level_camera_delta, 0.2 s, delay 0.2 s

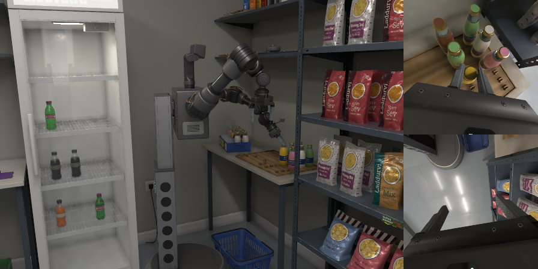R 312 296 1873, -1 100 0, 91 1 42, 110. L 542 541 2345, 58 79 -20, -33 0 -94, 29. Base. Camera 1499, 0 20 98, 100 2 0

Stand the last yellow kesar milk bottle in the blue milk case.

R499500500500500500500 L471439529500496500490 B500500500
